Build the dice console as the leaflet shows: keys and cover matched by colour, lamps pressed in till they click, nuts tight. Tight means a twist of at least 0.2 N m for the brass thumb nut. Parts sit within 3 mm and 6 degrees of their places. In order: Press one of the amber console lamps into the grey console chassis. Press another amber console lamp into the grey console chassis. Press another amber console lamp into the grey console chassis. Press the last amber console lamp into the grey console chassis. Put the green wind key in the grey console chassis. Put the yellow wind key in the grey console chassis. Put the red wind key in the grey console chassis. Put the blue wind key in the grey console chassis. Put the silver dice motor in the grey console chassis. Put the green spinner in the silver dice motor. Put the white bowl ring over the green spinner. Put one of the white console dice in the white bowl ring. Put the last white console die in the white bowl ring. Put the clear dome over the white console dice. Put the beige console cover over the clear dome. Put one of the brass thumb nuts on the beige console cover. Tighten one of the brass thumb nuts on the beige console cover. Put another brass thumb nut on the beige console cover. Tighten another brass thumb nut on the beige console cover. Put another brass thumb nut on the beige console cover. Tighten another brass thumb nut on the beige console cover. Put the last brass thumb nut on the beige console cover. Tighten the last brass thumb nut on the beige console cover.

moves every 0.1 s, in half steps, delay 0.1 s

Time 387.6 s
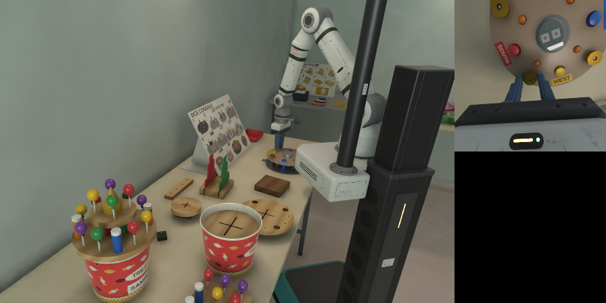C523 R570648612501600499445500416030e589503585

R500500500500382500500
R500500498500382500500
R500500498500382500500
R500498500500382500500
R500500500500382500500
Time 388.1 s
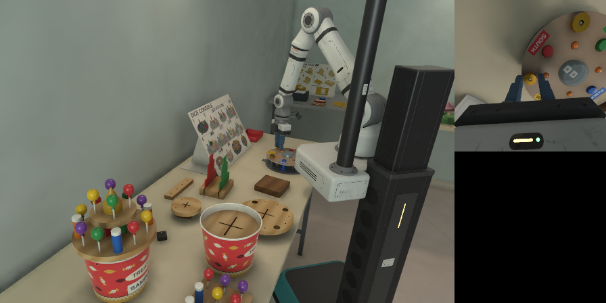C523 R570648612501600500545500411030e589502584

R500500500498384500500
R502500500498384500500
R500500500500384502500
R500500500500382502500
R500498500500382500500
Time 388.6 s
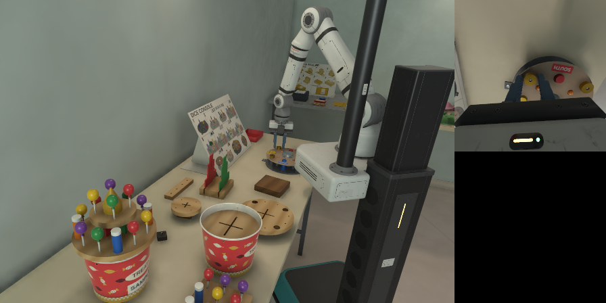C523 R570648612501600501600499497030e589502584

R500498500500382500500
R500500500500382500500
R500500500500382500500
R500500500500384500500
R500500500500384500500
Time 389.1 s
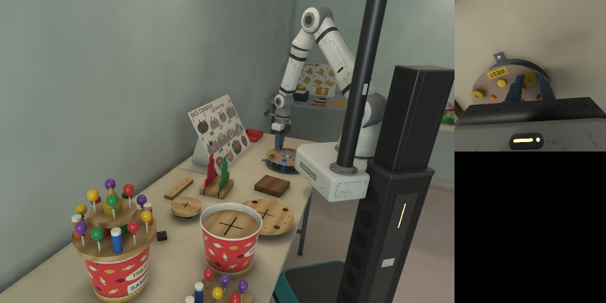C523 R570648612500600501550499586030e589502584

R500500500500382500500
R500500500500382500500
R500500498500382500500
R500500498500390500470
R500500500500430500500
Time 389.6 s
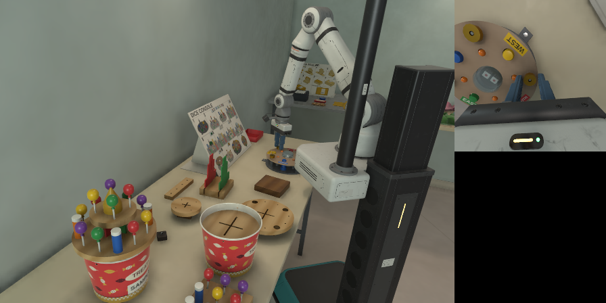C523 R570648612500600500448499586030e589502584

R500498500500474500500
hold
R500498502500508500500
R500498502500544500500
R500498502500584500500
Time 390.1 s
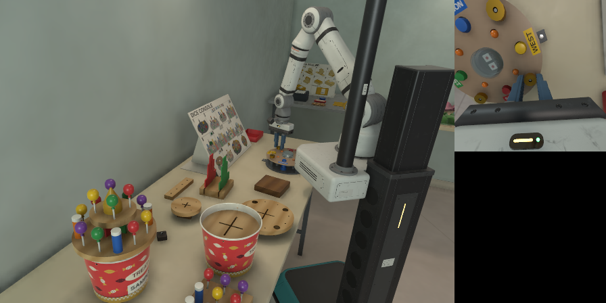C523 R570648612500600500426500567024e589502584

R500498502500604500500
R500498500500610500500
R500498500500610498500
R500498500500610498500
R500498500500608500500
